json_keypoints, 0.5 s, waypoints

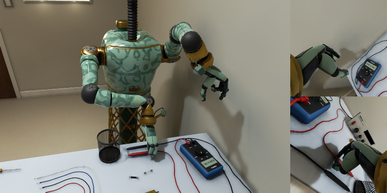R 418 3 6, 0 -10 -99, 100 -1 0, 0, tips 15 29 90, 15 47 92, 5 37 56. L 479 181 274, 0 0 -100, -4 -100 0, 31, tips 13 -9 104, 13 -69 105, 6 -37 62. Camera 968 -173 588, -84 22 -49, 24 97 3
{"right": {"points": [417.9, 15.5, 125.2, 407.8, 3.2, 5.8, 428.1, 2.9, 5.8], "thumb": [15.0, 29.2, 90.4], "index": [15.5, 47.0, 91.5], "middle": [5.4, 37.0, 55.9]}, "left": {"points": [478.9, 180.9, 393.5, 477.9, 154.9, 273.6, 479.9, 206.1, 273.5], "thumb": [12.6, -9.1, 104.4], "index": [12.7, -69.3, 105.1], "middle": [5.5, -36.6, 62.1]}}

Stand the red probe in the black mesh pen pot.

{"right": {"points": [418.1, 14.1, 205.7, 408.2, 18.3, 85.8, 428.6, 18.0, 85.8], "thumb": [15.1, 33.6, 88.5], "index": [16.2, 42.7, 89.5], "middle": [5.5, 37.5, 53.5]}, "left": {"points": [478.6, 180.9, 393.9, 477.6, 155.0, 274.0, 479.6, 205.8, 273.8], "thumb": [12.8, -9.6, 104.4], "index": [12.8, -69.0, 105.1], "middle": [5.5, -36.6, 62.2]}}
